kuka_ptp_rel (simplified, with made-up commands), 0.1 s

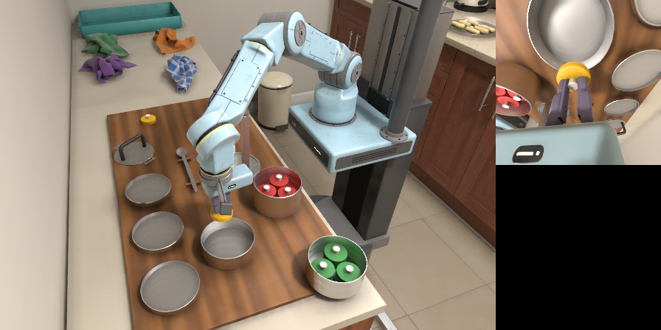R joints -30 55 15 61 -35 77 105, 592 391 951, 0 0 -100, 99 12 0, 14. Torso joints 526. Base. Camera 730 971 1544, -27 -74 -62, -94 34 0

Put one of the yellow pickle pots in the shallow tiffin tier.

PTP_REL {A1 -2.09, A2 1.88, A3 -0.54, A4 -3.88, A5 -0.52, A6 2.49, A7 -0.17}
GRIP(0.5)
